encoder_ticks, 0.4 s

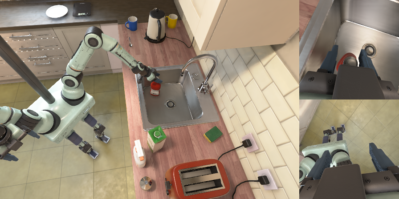R joints 5 -22 16 99 -15 100 6, 194 -241 1215, 0 0 -100, 0 -100 0, 94. L joints 28 14 -6 110 -106 18 107, 396 539 940, 46 51 -72, 74 -67 0, 52. Torso joints 325. Camera 687 -135 1899, -23 44 -87, 86 52 4
2102,1797,2230,3174,1878,3184,2121,94,2366,2213,1982,3296,841,2247,3267,52,325

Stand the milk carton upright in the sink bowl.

2102,1797,2230,3174,1878,3184,2120,94,2356,2185,1983,3319,865,2258,3243,92,325
